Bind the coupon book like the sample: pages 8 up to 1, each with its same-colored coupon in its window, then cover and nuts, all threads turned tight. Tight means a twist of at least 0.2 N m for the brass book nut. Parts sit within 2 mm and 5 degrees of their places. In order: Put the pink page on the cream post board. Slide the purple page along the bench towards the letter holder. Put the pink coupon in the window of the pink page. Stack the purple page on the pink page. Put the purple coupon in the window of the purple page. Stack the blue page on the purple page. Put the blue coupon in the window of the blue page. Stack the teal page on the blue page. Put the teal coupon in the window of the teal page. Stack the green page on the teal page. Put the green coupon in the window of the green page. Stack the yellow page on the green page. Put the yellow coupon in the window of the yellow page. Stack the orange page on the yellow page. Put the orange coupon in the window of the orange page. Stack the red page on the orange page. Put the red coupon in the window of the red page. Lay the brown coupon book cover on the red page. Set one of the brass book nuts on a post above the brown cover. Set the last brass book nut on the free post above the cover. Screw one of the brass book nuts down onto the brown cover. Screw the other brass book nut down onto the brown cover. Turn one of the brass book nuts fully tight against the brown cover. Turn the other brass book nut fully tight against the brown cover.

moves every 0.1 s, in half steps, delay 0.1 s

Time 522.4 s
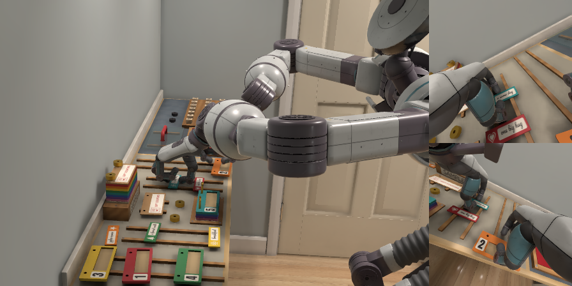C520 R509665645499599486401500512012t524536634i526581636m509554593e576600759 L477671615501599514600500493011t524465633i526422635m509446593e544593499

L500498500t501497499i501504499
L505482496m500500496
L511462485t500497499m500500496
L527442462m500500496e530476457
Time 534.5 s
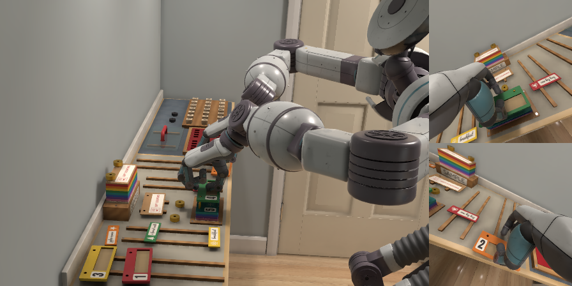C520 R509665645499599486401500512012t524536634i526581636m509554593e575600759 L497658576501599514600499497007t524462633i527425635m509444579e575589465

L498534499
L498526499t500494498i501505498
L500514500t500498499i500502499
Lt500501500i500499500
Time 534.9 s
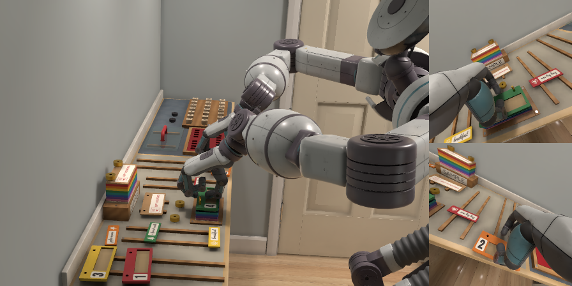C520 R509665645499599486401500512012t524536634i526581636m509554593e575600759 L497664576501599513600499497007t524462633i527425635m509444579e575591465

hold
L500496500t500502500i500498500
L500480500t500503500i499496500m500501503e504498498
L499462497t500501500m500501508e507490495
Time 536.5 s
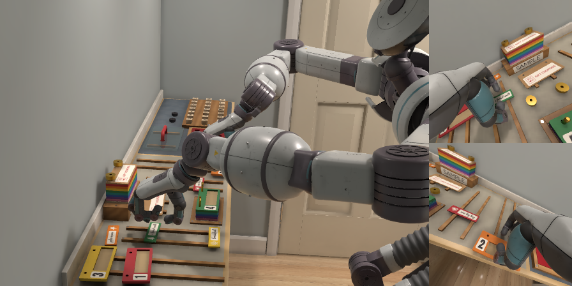C520 R509665645499599486401500512012t524536634i526581636m509554593e575600759 L470666540501599514600500492017t524468633i525416635m509445593e584593458

L493506492500500500500
hold
hold
hold
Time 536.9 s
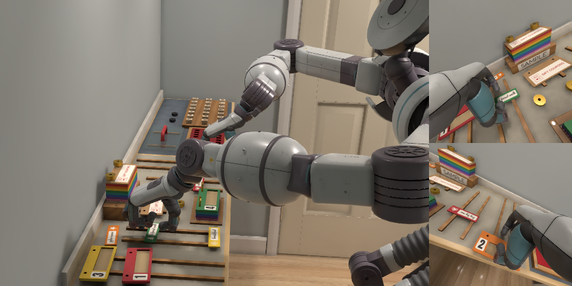C520 R509665645499599486401500512012t524536634i526581636m509554593e575600760 L468668539501599514600500492017t524468633i525416635m509445593e584594459

hold
L500508500
L499516502
L499518502
L499512502t500498500i500501500
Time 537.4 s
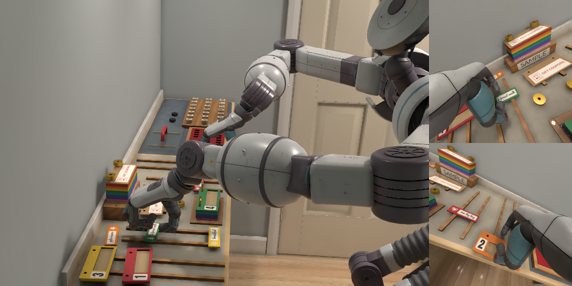C520 R509665645499599486401500512012t524536634i526581636m509554593e575600759 L468670539501599514600500492017t524468633i525416635m509445593e584594459

L500506500t500495500i500505500
L500502500
Li500505500
Li500505500
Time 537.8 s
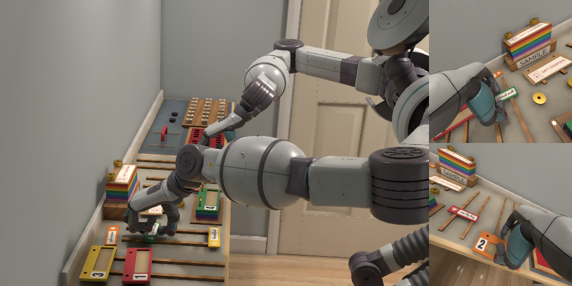C520 R509665645499599486401500512012t524536634i526581636m509554593e575600759 L468671539501599514600500492011t524464633i526419635m509445593e583594459

Lt500503500i500501500
Lt500501499i500502499m500500498
Lt501499498m500501496
L502498501t501497499i501504499
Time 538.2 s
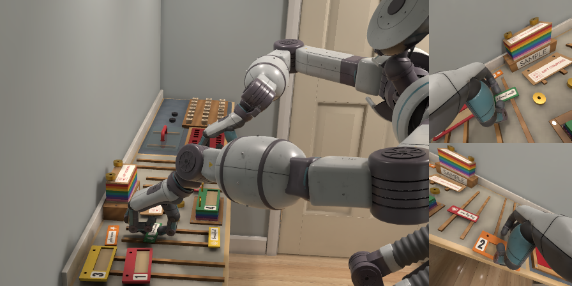C520 R509665645499599486401500512012t524536634i526581636m509554593e575600759 L468671539501599514600500492011t524465633i526422635m509445593e583594459

L504484505m500500496
L510468510m500500496
L527452529t500497499m500500496
L543446546498498499500m500500496e510486494
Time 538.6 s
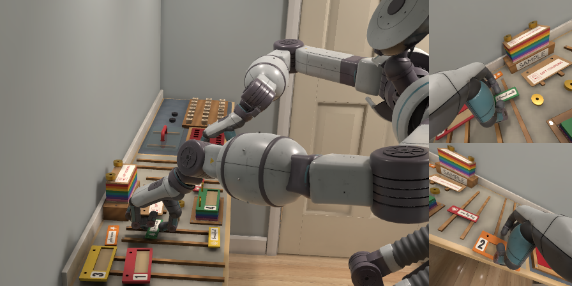C520 R509665645499599486401500512012t524536634i526581636m509554593e575600760 L470666541501599514600500492011t525465633i527422636m509446587e585592458

L555446557m500500496e506488497
L561454566500498500500e504490498
L565470570m500499497
L568486574503500499500
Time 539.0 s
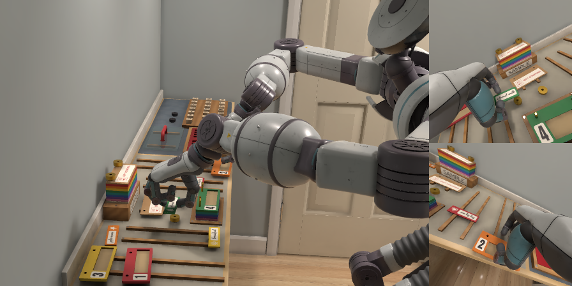C520 R509665645499599486401500512012t524536634i526581636m509554593e576600759 L480656552501599514600500494010t525465633i527422636m509446582e586590458

L567494576503500499500
Re502500501 L568500574e480498511
L563506567501498498500
L553514556
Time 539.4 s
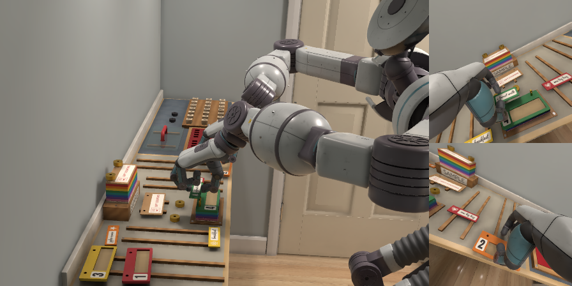C520 R509664645499599486401500512012t524536634i526581636m509554593e576600759 L497654570500599515600501494011t525465633i527422636m509445581e582589461

L533528538
L517536522
L508534507
L502522501
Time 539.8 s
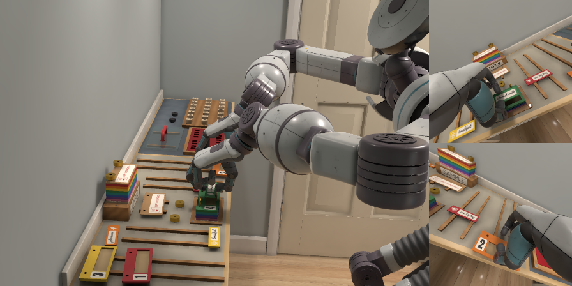C520 R509665645499599486401500512012t524536634i526581636m509554593e576600759 L504661578501599515600500495011t525465633i527422636m509445581e578590463

L500510500
hold
hold
hold
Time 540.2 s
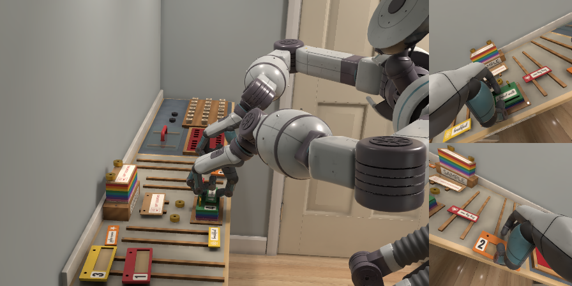C520 R509665645499599486401500512012t524536634i526581636m509554593e576600759 L504663578501599516600500495011t525465633i527422636m509445581e578591463

hold
L500504500501498503500
L499508502502496504500
L499508502
L500506500
L501502498
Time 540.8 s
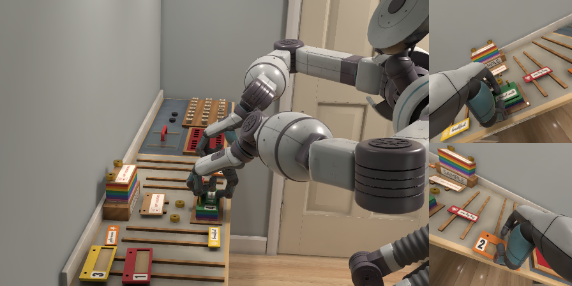C520 R509665645499599486401500512012t524536634i526581636m509554593e576600759 L503664578499599517600501497011t525465633i527422636m509445581e578592463

L502502497
L503502495
hold
hold
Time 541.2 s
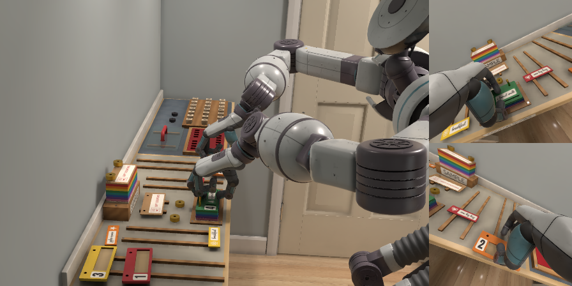C520 R509665645499599486401500512012t524536634i526581636m509554593e576600759 L504664577499599517600501497011t525464633i527422636m509445581e579592462

L499502502i500503498e496508502
Re501498503 L498502503t500499500i500501500
Lt500501500i500499500e499502502
L497502501499500502500
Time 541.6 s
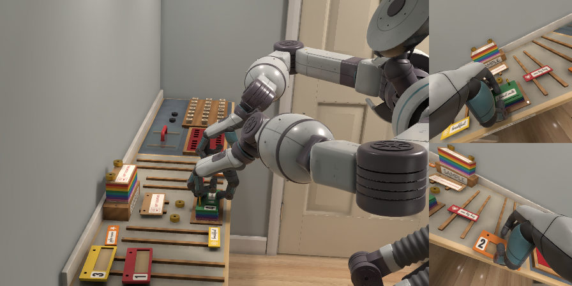C520 R509664645499599486401500512012t524536634i526581636m509554593e576599759 L504664577499599517600501497011t524464633i526422636m509445581e578592462

L501502498t500502500i500499500
L501482498t500503500i500496500m500500502
L499464497t500505501i499494500
L497456482498502499500t500503500m500501506
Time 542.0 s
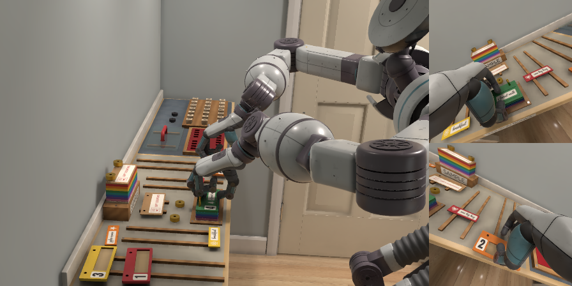C520 R509665645499599486401500512012t524536634i526581636m509554593e576599759 L504663577499599516600502497013t525466633i526420636m509445581e579592462

L495458465497502498500t500501500m500500507e527490481
L492474449498502496500t500499500m500500507
L490490441498502496500m500500506
L491492451
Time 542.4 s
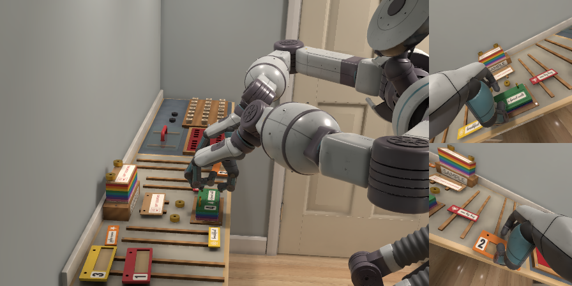C520 R509665645499599486401501512012t524536634i526581636m509554593e575601760 L503655570500599514600500496018t524469633i526415636m509445588e584590459

L498496468m500500503
L497498485
hold
hold
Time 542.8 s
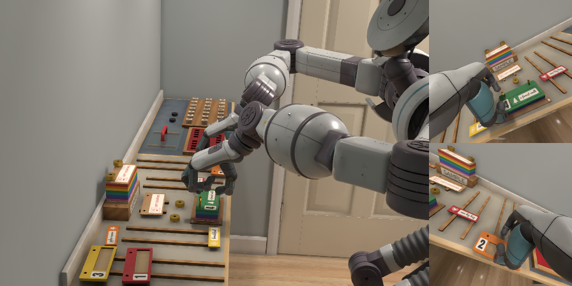C520 R509664645499599486401500512012t524536634i526581636m509554593e575600760 L501654563501599514600500495018t524468633i526415636m509445593e590590455

hold
hold
L491502488t499497500i500504500
L476504474t500495500i501506500
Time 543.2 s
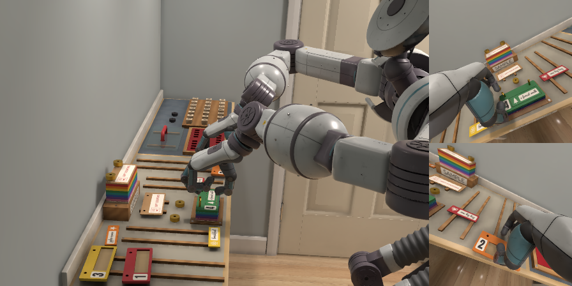C520 R509665645499599486401500512012t524536634i526581636m509554593e575600760 L501654563501599514600500495018t524468633i526415636m509445593e590590456

L457508454
L443510439t500497500i501506500
L436514428501500498500
L430516425499500497500t500499500e503508499
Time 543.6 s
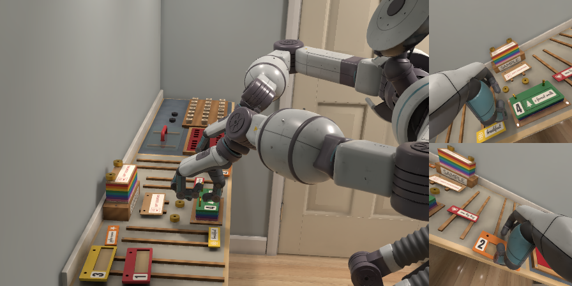C520 R509665645499599486401500512012t524536634i526581636m509554593e575600760 L491656551501599514600499495009t524463633i527422636m509445593e593590454

L430518425499498497500t500498500e494508503
L429518427500498496500t500498500e491506504
L430516425500498496500t500497500e487504506
L430516425499496497500t500499499i500502499m500500499e481504510
